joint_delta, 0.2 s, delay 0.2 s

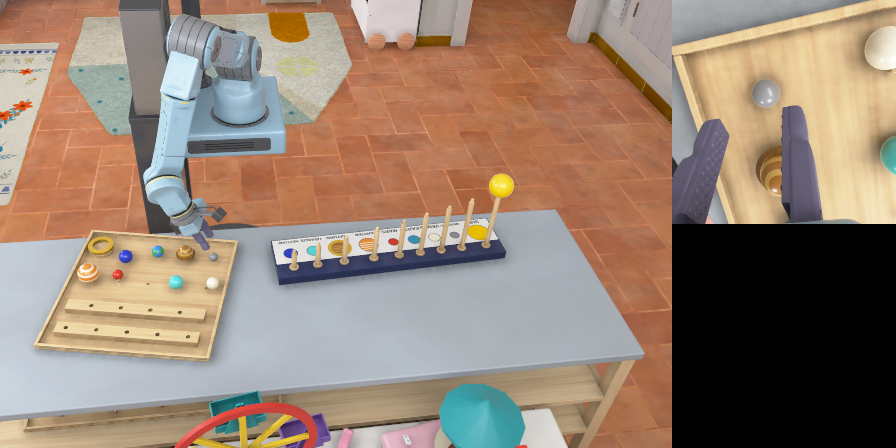R joints 104 54 -12 111 52 45 10, -49 -451 75, 40 -9 -91, -21 -98 1, 36. Torso joints 512. Camera 26 -1695 1199, 15 75 -65, 99 -15 5

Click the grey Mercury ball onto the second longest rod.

R501510505497511494495500
